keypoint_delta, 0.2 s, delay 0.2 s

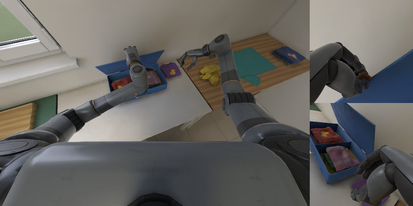R 204 507 537, -25 96 -14, -82 -13 55, 33, tips 17 22 123, 26 71 125, 6 72 125, -15 72 121. L -128 418 521, -25 71 66, 24 70 -67, 2, tips 17 -36 122, 24 -55 124, 6 -55 124, -13 -57 120. Base. Head 0 63. Camera 715, 0 89 45, 100 0 0

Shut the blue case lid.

R500500500497500503504501498t500499500i500501500m500501499r500500500 L510521474497493506499499500t501492497i500503499m500502499r500500500 B500500500
